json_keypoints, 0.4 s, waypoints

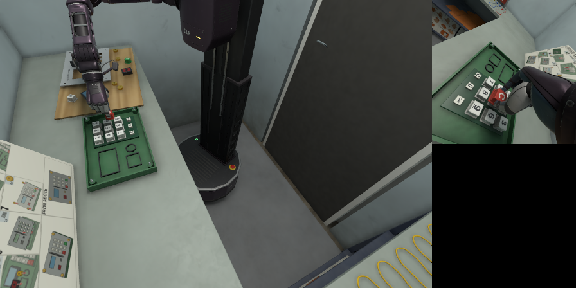R 494 -67 952, 1 0 -100, 47 88 0, 11, tips 12 22 104, 13 55 105, 5 38 52, -9 35 47, -18 35 43. Base. Camera 678 597 1501, -51 -39 -77, -68 73 7
{"arm": {"points": [493.0, -66.3, 1072.3, 486.5, -80.6, 952.3, 501.2, -53.1, 952.3], "thumb": [12.2, 22.4, 104.2], "index": [12.5, 54.5, 105.3], "middle": [5.4, 37.8, 52.4], "ring": [-8.5, 35.1, 47.4], "little": [-18.3, 34.9, 42.9]}, "base": [0.0, 0.0, 0.000]}

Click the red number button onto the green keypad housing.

{"arm": {"points": [461.8, 7.8, 1042.6, 458.8, -1.9, 922.6, 466.8, 16.4, 922.6], "thumb": [14.3, 38.9, 99.6], "index": [14.9, 39.5, 100.3], "middle": [5.4, 37.9, 52.4], "ring": [-8.9, 35.4, 47.1], "little": [-17.9, 34.9, 43.4]}, "base": [0.1, 0.0, 0.000]}
